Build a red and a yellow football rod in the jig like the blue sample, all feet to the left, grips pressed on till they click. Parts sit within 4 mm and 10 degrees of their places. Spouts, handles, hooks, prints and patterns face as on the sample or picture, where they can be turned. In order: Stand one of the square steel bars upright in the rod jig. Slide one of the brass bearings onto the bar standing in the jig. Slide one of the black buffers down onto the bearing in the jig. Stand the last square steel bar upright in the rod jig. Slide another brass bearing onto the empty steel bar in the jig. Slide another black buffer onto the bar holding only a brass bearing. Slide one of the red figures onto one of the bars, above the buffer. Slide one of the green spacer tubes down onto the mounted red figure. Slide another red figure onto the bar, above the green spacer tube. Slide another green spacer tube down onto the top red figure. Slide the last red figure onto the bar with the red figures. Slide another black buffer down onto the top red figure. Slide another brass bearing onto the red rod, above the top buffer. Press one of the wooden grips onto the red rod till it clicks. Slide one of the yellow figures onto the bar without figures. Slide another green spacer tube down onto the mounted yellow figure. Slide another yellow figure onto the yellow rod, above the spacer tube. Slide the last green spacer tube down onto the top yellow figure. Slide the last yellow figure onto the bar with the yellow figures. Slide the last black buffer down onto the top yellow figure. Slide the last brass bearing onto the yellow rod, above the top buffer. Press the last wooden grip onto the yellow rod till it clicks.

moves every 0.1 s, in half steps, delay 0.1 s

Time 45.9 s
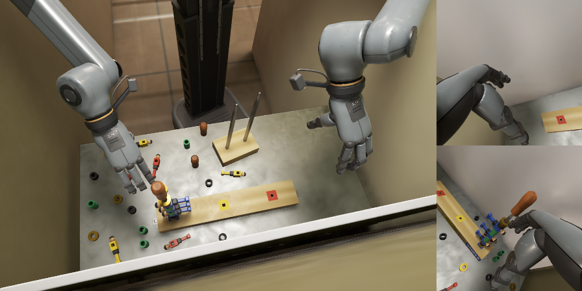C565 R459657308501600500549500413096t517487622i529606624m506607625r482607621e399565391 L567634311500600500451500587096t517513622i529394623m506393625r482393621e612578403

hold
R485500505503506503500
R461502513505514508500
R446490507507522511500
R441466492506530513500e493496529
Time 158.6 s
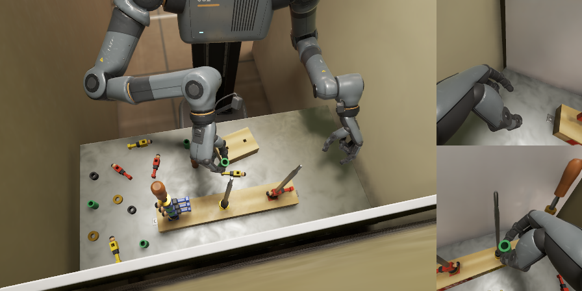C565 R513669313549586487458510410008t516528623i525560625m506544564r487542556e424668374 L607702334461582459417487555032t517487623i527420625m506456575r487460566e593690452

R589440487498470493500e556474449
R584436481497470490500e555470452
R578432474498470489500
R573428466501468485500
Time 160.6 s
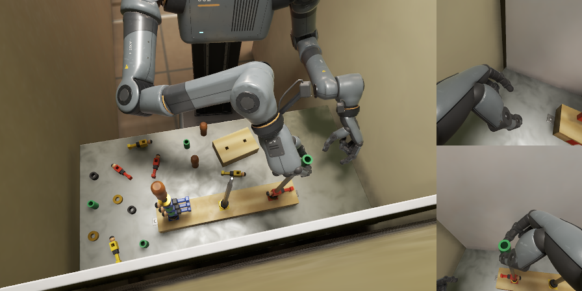C565 R556642304563576512503513401009t517528624i525560625m506545563r486543556e454653353 L607702334461582459417487555032t517487623i527420625m506456575r487460566e593690452

R500538500
R500558500e484524515
R498576499
R498590499
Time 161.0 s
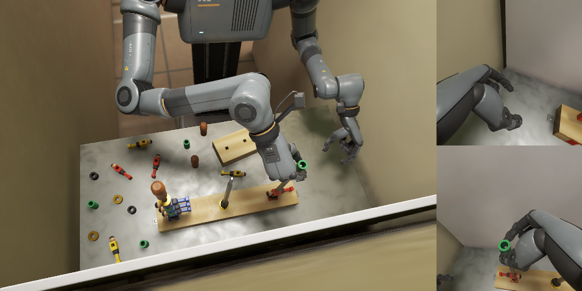C565 R556652304563576512503513401009t517528624i525560625m506545563r486543556e452657355 L607702334460582459417487555032t517487623i527420625m506456575r487460566e593690452

R498598499
R499600502t502516495
R499600502
R500602500e489532528
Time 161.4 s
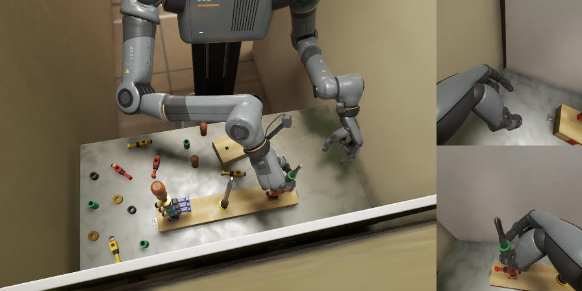C565 R556673304564576512503513401008t517528624i525560625m506545563r486543556e449666361 L607702334461582459417487555032t517487623i527420625m506456575r487460566e593690452

R500602500
R498600499
R500594500
R499570502
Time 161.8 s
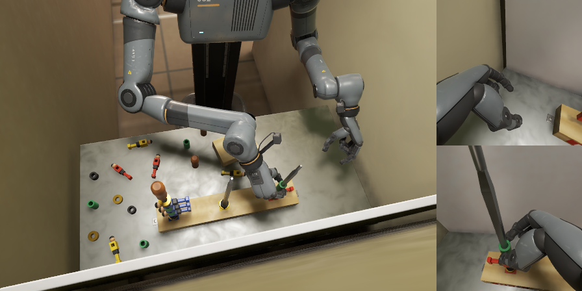C565 R556695303564576512503514401008t516528623i525560625m506545563r486543556e448673368 L607702334461582459417487555032t517487623i527420625m506456575r487460566e593690452

R499540502
R500516500
R500504500
hold
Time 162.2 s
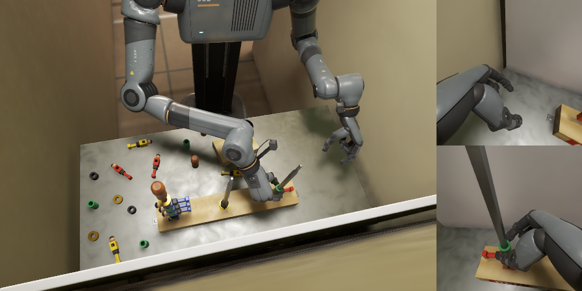C565 R556703304564576512503513401008t516528623i525560625m506545563r486543556e448676371 L607702334461582459417487555032t517487623i527420625m506456575r487460566e593690452

hold
hold
hold
R500500500t501508498i499492497
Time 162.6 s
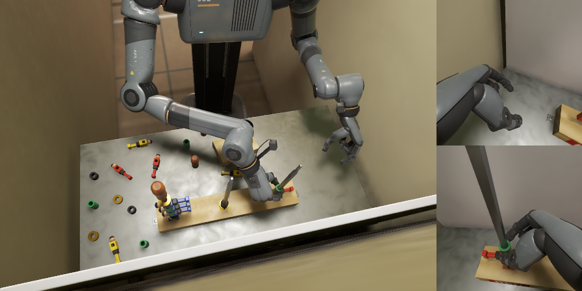C565 R556703304564576512503513401008t516528623i525560625m506545563r486543556e448676371 L607702334461582459417487555032t517487623i527420625m506456575r487460566e593690452

R500502500t501500500i500499500
Rt500499500i500501500
R500500500t500499500i500502500
Rt500499500i500502500
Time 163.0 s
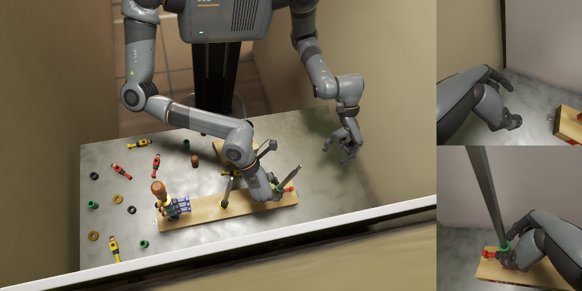C565 R556703304564576512503513401011t516526624i525561625m506545563r486543556e448676371 L607702334461582459417487555032t517487623i527420625m506456575r487460566e593690452

R498496499t500498500i500503500
R488488498t500492500i501510500m500499504r500498504
R477484500500502500500t500490500i501513500m500500506r500497506
R455492513501508503500t500493500m500500506r500497507e461502513
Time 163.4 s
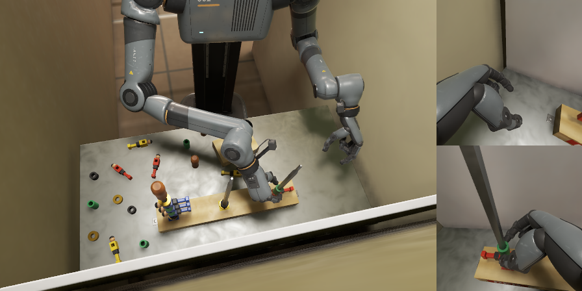C565 R554702303564576512503513401018t516522624i525568625m506545565r487542558e448676371 L607702334460582459417487555032t517487623i527420625m506456575r487460566e593690452

R432502528500516504500m500500506r500499506e447512533
R415510538500522504500m500500505r500500504e437520553
R406514544499524504500m500499505e435522563
R405516543500524504500r500500501e436518568
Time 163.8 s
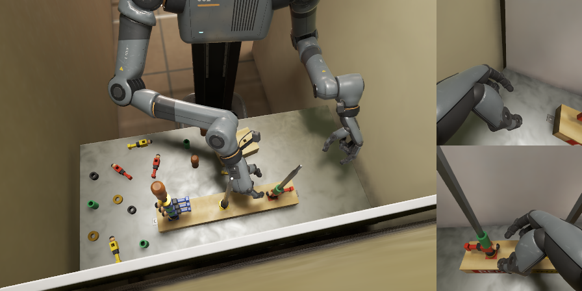C565 R539703309563578504490513401027t516516623i526576625m506545572r487540565e437678377 L607702334460582459417487555032t517487623i527420625m506456575r487460566e593690452

R403516542500524504500r500500501e438510568
R402516540500524504500t501501500e437502570
R400518537500522504500
R400516533500520504500
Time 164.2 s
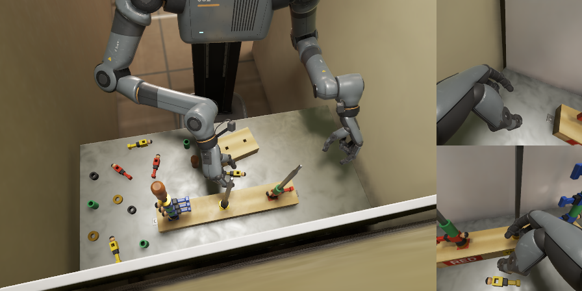C565 R518706317560580493472512405027t517517623i526576625m506544575r487540566e423681392 L607702334460582459417487555032t517487623i527420625m506456575r487460566e593690452

R399514530501520503500
R397512523500518500500e440472569
R397512519500516500500e440462567
R396510514500514500500e447458566
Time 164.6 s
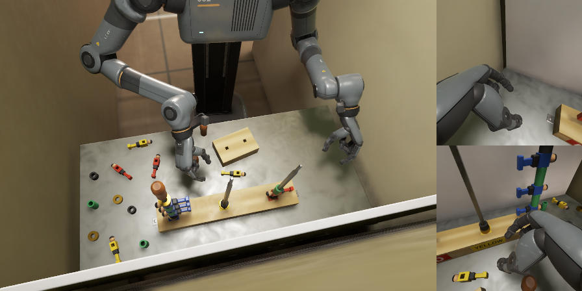C565 R496709322557580485459512410026t517517624i526576625m506544575r487540567e410677408 L607702334460582459417487555032t517487623i527420625m506456575r487460566e593690452

R395510511500514500500e452454565
R395512511500514500500e458450561
R398512510500514500500e463450559
R395514511500514500500e470450557
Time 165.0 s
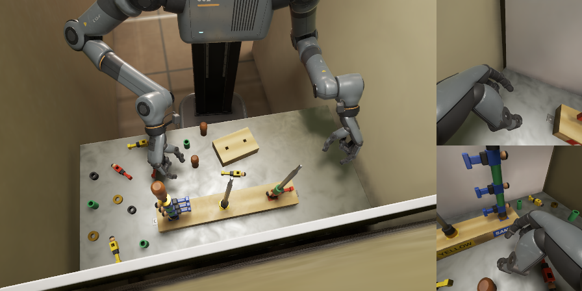C565 R473711325556580479450512414026t517517624i526576625m506544575r487540567e399667422 L607702334460582459417487555032t517487623i527420625m506456575r487460566e593690452

R397516512499514502500e477454555
R398516515501516503500
R397518517501516503500
R399520517501516503500
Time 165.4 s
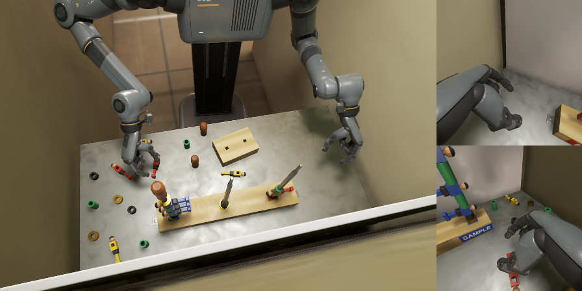C565 R451714327553581473441512420026t517517624i526576625m506544575r487540567e394657434 L607702334460582459417487555032t517487623i527420625m506456575r487460566e593690452

R399522519500518504500e497472542
R399524519502518505500e499476536
R405526519503516503500e502484533
R421526517503516503500e507496526
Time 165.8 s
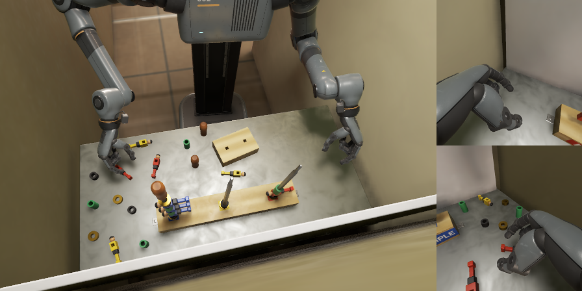C565 R429719330547582468431512428026t517517624i526576625m506544575r487540567e393650443 L607702334460582459417487555032t517487623i527420625m506456575r487460566e593690452

R440524511501514503500e507504515
R468516505501508503500e505506508
Re503504503
hold
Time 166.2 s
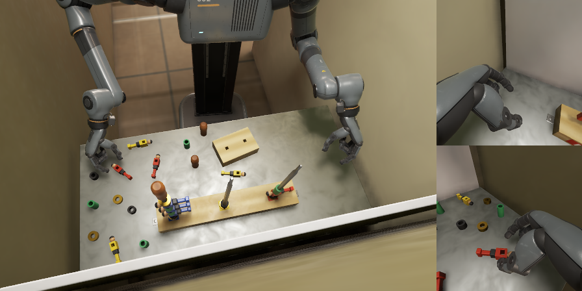C565 R418723332543583466426511434026t517517624i526576625m506544575r487540567e394650447 L607702334461582459417487555032t517487623i527420625m506456575r487460566e593690452

hold
R507514494t500502500i500496500
R513530488t500505500i500494500
R515534489i500493500
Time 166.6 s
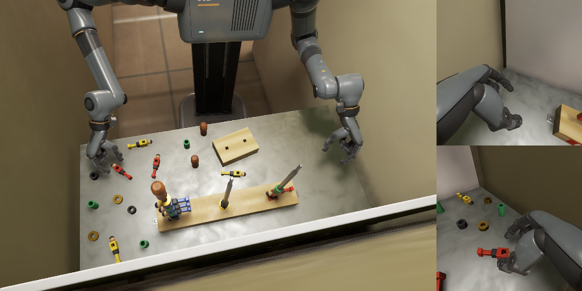C565 R419725331543583466426511434025t517518624i526574625m506544575r487540567e394651447 L607702334461582459417487555032t517487623i527420625m506456575r487460566e593690452

R511530493500502500500t500504500i500493500
R505522498t500504500i500493500
R501514498t500504500i500493499
R500510500t500504500i500493499
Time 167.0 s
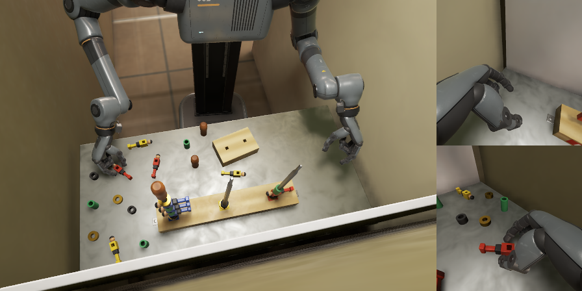C565 R421731330543583465425511435015t517523624i525566625m506544575r487540567e397658445 L607702334461582459417487555032t517487623i527420625m506456575r487460566e593690452

R500506500t500504500i500494500
Rt500504500
Rt500504500i500496500
Rt500502500i500497499
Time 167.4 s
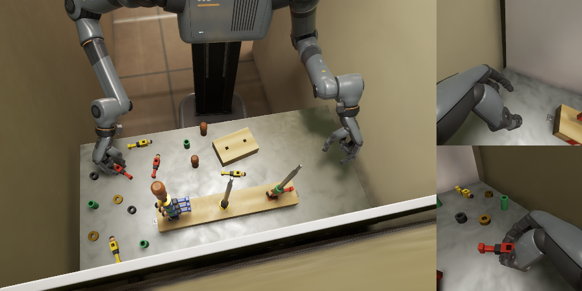C565 R420732330543583465425511435008t517527624i525560625m506544575r487540567e398659445 L607702334461582459417487555032t517487623i527420625m506456575r487460566e593690452

Rt500507498i499491497m500500498r500500498
Rt501513496i499486494m500500497r500500497
R500496500t502516495i499485494
R499488502t503516496i499484494m500500497r500500497
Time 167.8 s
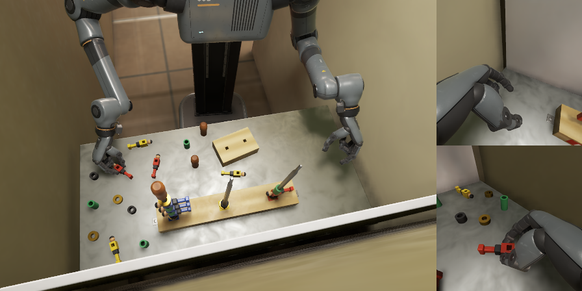C565 R420732330543583465425511435006t516528623i524557625m506544572r487540564e398659445 L607702334461582459417487555032t517487623i527420625m506456575r487460566e593690452

R500476500i499485494m500500497r500500497e487480499
R503464499500498500500m500500497e482472495
R517456489500492500500m500500497r500500497e478466485
R536452479500484500500e476466472
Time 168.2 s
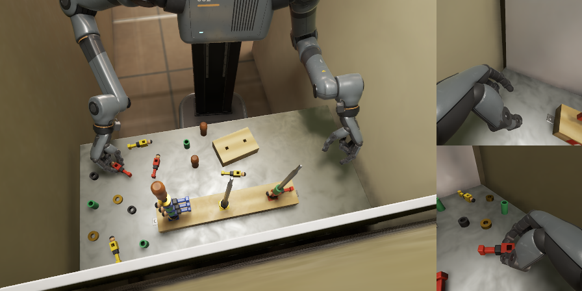C565 R421726330543583466426511434006t515529623i524557625m506544569r487540561e396656445 L607702334461582459417487555032t517487623i527420625m506456575r487460566e593690452

R554446469500482500500m500500497r500501497e477472459
R570438462500484500500e479478449
R576436463500486500500m500500497r500501498e483484444
R578436463500488500500e489490440
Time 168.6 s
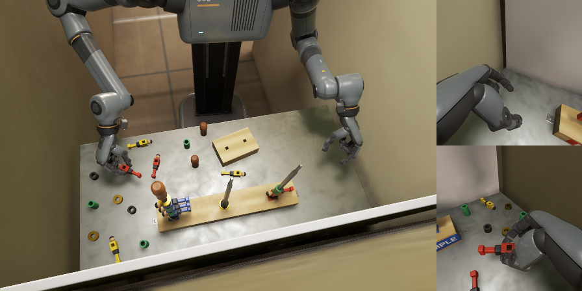C565 R434714323547584471434511425006t515529623i524557625m506544566r487541558e391650437 L607702334461582459417487555032t517487623i527420625m506456575r487460566e593690452

R577436465500488500500e492492437
R577436465500488500500m500501499r500501499e494496436
R579436468501488498500e499500435
R580434470499486497500e507504432
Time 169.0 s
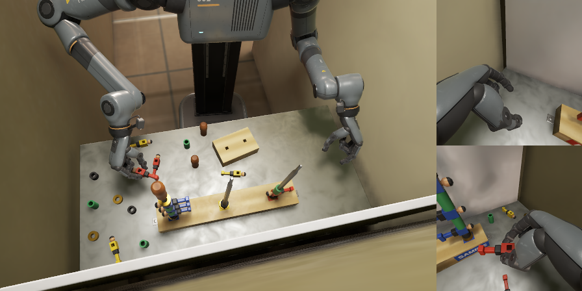C565 R451701316549584475441511420006t515529623i524557625m506544564r487542557e389648423 L607702334461582459417487555032t517487623i527420625m506456575r487460566e593690452

R579432472498486499500e508504433
R578432476500488500500e512506430
R579432479501486498500t505516496r500501500e516508429
R577432482499484497500e519506432
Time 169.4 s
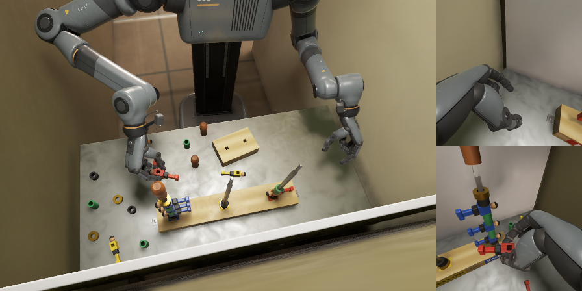C565 R468686311552583480449511415006t516529623i524557625m506545564r486542557e391649409 L607702334461582459417487555032t517487623i527420625m506456575r487460566e593690452

R576428486499484497500e522502431
R576428490499484497500e527500429
R578428493499484497500
R577428495501482498500
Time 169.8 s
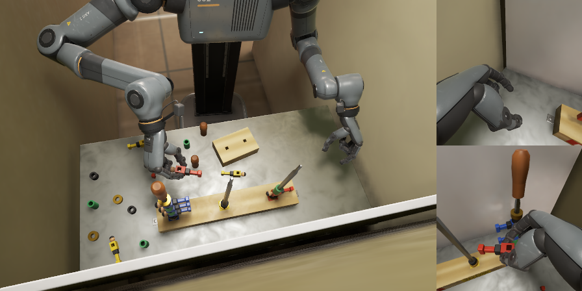C565 R485671309555582486460511409006t517528624i524557625m506545564r486543557e396650394 L607702334461582459417487555032t517487623i527420625m506456575r487460566e593690452

R577428495501482498500
R578430498499482497500
R582432499499482497500
R582436497501482498500
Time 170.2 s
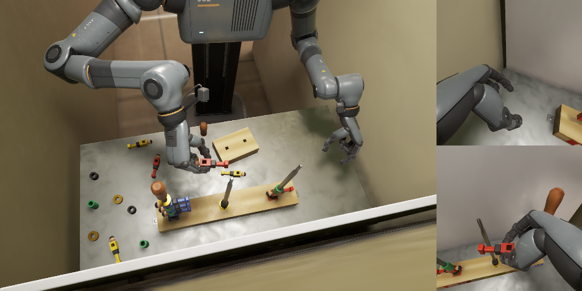C565 R502656309557582493472511405006t517528624i524557625m506545564r486543557e405649378 L607702334461582459417487555032t517487623i527420625m506456575r487460566e593690452

R586440492500482500500e562476427
R590448487500482500500e569472430
R595460481500484500500e578476435
R600472474499486502500e582476441
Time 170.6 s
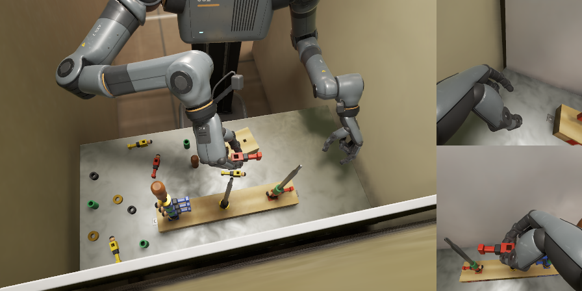C565 R521644307558582501485512402006t517528624i524557625m506545564r486543557e418645362 L607702334461582459417487555032t517487623i527420625m506456575r487460566e593690452

R601488470499488504500
R598498469499490504500
R585506474499492502500
R566508484
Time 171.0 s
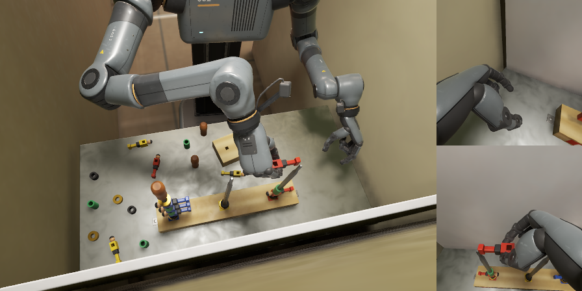C565 R542642301554584507494512401006t517528624i524557625m506545564r486543557e437640351 L607702334461582459417487555032t517487623i527420625m506456575r487460566e593690452

R534506494498498499500
R509502499498500499500
hold
hold
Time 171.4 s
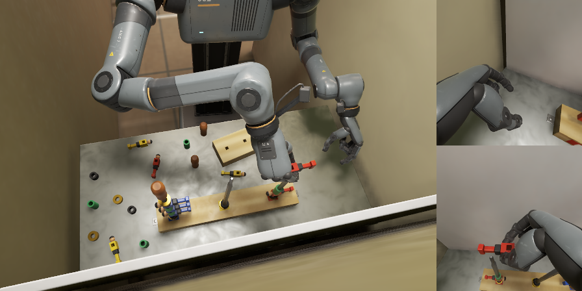C565 R549642300554584507495511401006t517528624i524557625m506545564r486543557e445639349 L607702334461582459417487555032t517487623i527420625m506456575r487460566e593690452

hold
hold
R529500513501502498500
R555502525503504499500
